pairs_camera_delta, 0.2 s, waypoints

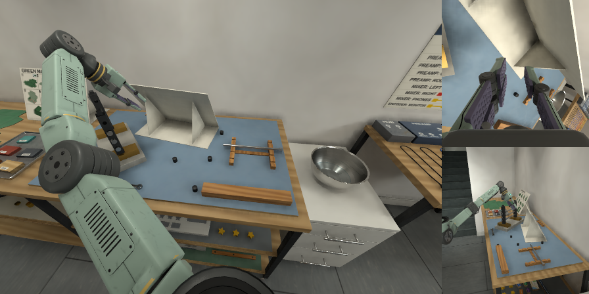R -324 -178 658, 40 34 85, 66 -75 -1, 26. Base. Camera 561, 0 -75 -66

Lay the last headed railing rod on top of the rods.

position x=+0 y=+0 z=+0 rotation rx=-0.3 ry=+0.2 rz=+0.2 | base forward=-4 left=-39 turn_left=+0.0
